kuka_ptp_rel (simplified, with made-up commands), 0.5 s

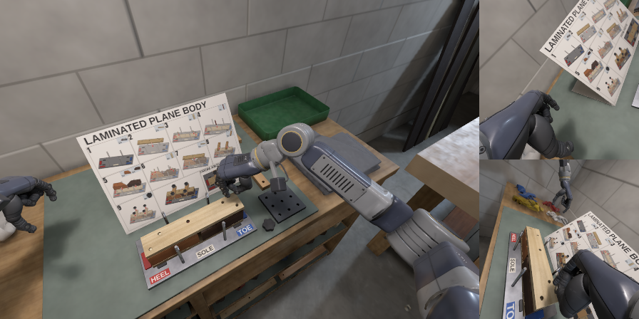R joints 27 58 -69 87 84 -69 -35, 467 30 148, -3 17 -98, 12 98 17, 0, tips 22 44 80, 17 48 124, 6 44 74, -10 40 66, -22 39 60. L joints 103 67 -74 106 74 -73 -4, 393 459 182, 0 0 -100, -100 0 0, 44, tips 15 -6 124, 15 -87 125, 6 -44 74, -10 -40 66, -21 -39 59. Torso joints 643. Base. Head 0 46. Camera 114 1 645, 69 0 -72, 0 -100 0

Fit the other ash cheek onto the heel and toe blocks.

R: GRIP(90.3)
R: SET_thumb({thumb_x -7.0, thumb_y -55.2, thumb_z 42.8})
R: SET_index({index_x 5.2, index_y 53.7, index_z 1.4})
R: SET_middle({middle_x -0.3, middle_y 55.2, middle_z 51.2})
